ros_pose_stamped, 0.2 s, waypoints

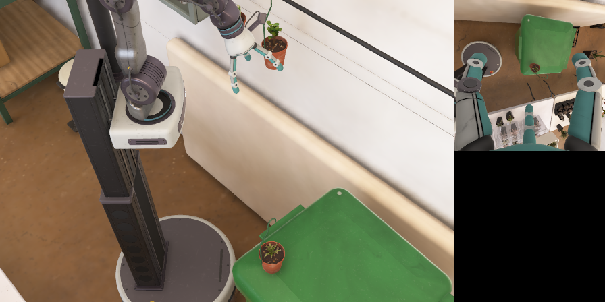R 362 -68 1430, 36 -8 -93, 25 -95 18, 119, tips 0 -69 123, 59 34 123, -59 34 123. Camera 389 -1093 2403, -7 62 -78, 100 4 -6
pose: {position: {x: 0.3624, y: -0.0685, z: 1.4303}, orientation: {x: 0.972, y: 0.141, z: 0.176, w: 0.069}}
gripper: {position: 0.1193}
thumb: {thumb_x: 0.0000, thumb_y: -0.0685, thumb_z: 0.1232}
index: {index_x: 0.0592, index_y: 0.0342, index_z: 0.1233}
middle: {middle_x: -0.0592, middle_y: 0.0342, middle_z: 0.1233}

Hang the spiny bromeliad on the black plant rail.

pose: {position: {x: 0.3627, y: -0.0785, z: 1.4103}, orientation: {x: 0.972, y: 0.141, z: 0.176, w: 0.069}}
gripper: {position: 0.1143}
thumb: {thumb_x: 0.0000, thumb_y: -0.0635, thumb_z: 0.1232}
index: {index_x: 0.0552, index_y: 0.0322, index_z: 0.1233}
middle: {middle_x: -0.0552, middle_y: 0.0322, middle_z: 0.1233}
